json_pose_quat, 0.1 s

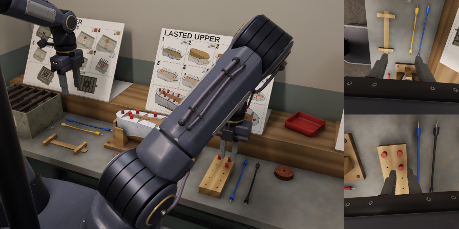R 507 -259 72, 0 0 -100, 1 -100 0, 22. L 485 288 200, 0 0 -100, 100 1 0, 54. Base. Camera -352 -447 689, 80 35 -49, 40 -91 1
{"right": {"position": [0.507, -0.259, 0.072], "rotation": [0.001, -1.000, -0.005, -0.001], "gripper": 0.022}, "left": {"position": [0.485, 0.288, 0.200], "rotation": [0.001, -0.704, -0.710, 0.000], "gripper": 0.054}, "base": [0.000, 0.000, 0.000]}

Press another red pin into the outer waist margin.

{"right": {"position": [0.508, -0.259, 0.063]}}
